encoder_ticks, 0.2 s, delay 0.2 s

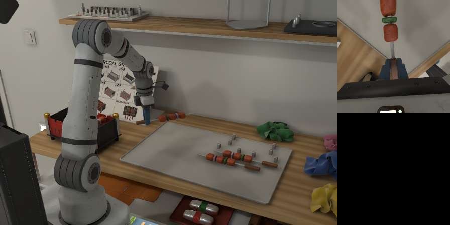R joints -16 18 110 0 51 50, 517 128 997, 1 0 -100, -56 -83 0, 15. Torso joints 480. Base. Camera -457 -775 1638, 71 57 -42, 61 -79 -3
1868,2252,3302,2043,2634,2615,15,480,0,0,2048

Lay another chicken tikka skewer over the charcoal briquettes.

1724,2194,3355,2045,2643,2609,0,480,0,0,2048
